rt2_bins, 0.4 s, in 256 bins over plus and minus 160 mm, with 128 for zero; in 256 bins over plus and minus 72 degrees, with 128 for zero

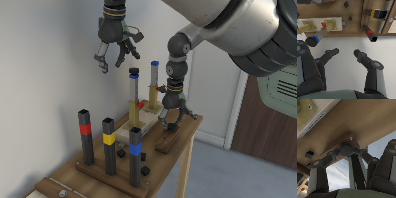R 445 47 76, 0 0 -100, -11 -99 0, 34, tips 0 -27 145, 23 101 130, 0 25 147, -23 102 129. L 510 266 343, 17 0 -99, -28 96 -4, 38, tips 0 28 145, 23 -99 132, 0 -27 146, -23 -100 131. Base. Camera -89 600 587, 69 -56 -47, -62 -79 3

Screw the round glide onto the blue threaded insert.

0 128 128 128 128 128 128 223 128 140 123 128 122 133 128 109 120 128 122 133 128 128 128 128 128 128 178 128 128 128 128 128 128 128 128 128 128 128 128 128 128 128
